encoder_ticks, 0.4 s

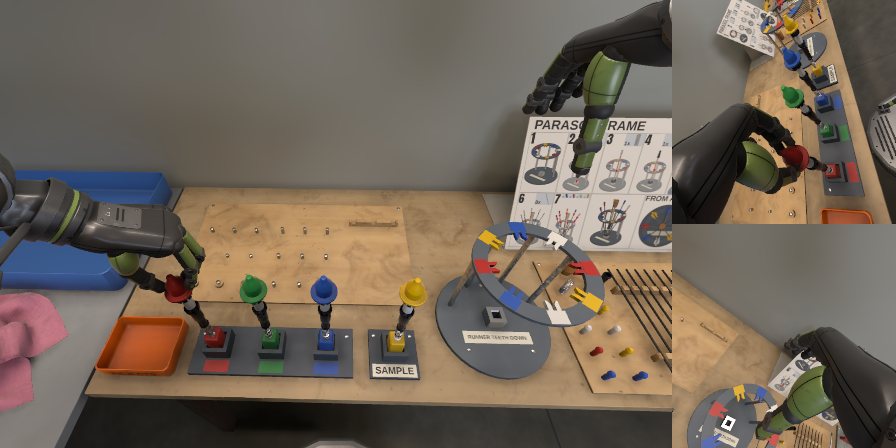R joints 109 63 -71 119 -95 97 -125, 422 -252 412, 0 0 -100, 100 0 0, 96, tips 15 -12 123, 21 106 124, 4 106 125, -13 107 122, -28 104 102. L joints 124 81 -121 131 110 -54 -26, 333 220 238, 0 0 -100, -35 94 0, 20, tips 16 -27 125, 24 -63 126, 7 -60 126, -10 -41 66, -21 -39 60. Torso joints 419. Base. Head 0 49. Camera 99 0 619, 66 0 -75, 0 -100 0
3291,2764,1244,3406,964,3150,623,96,15,-12,123,21,106,124,4,106,125,-13,107,122,-28,104,102,3457,2969,669,3541,3304,1432,1756,20,16,-27,125,24,-63,126,7,-60,126,-10,-41,66,-21,-39,60,419,0,0,2048,2047,2602

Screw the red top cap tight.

3289,2766,1243,3408,963,3149,624,96,15,-12,123,21,106,124,4,106,125,-13,107,122,-28,104,102,3292,2812,805,3363,3549,1205,1192,3,16,-40,122,23,-56,124,6,-57,124,-10,-41,61,-20,-40,55,420,0,0,2048,2047,2602
